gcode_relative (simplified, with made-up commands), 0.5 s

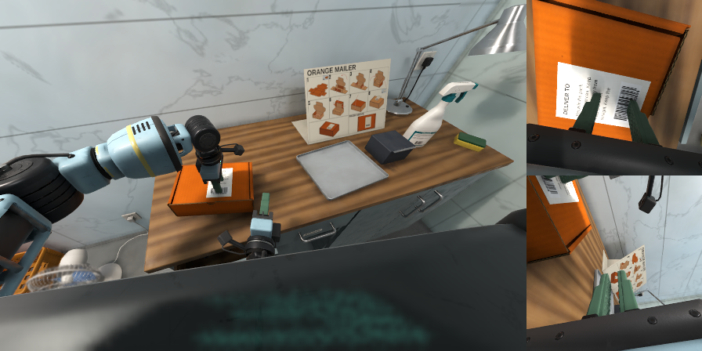R 368 -54 151, 97 -24 -7, 7 -3 100, 12. L 485 88 97, 0 -1 -100, -100 8 0, 40. Base. Head -8 50. Camera 104 -10 574, 64 -9 -77, -14 -99 0

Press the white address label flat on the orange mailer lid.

T1 G91 G1 X-0.5 Y-2.0 Z1.6
T2 G91 G1 X-0.6 Y0.0 Z-2.1
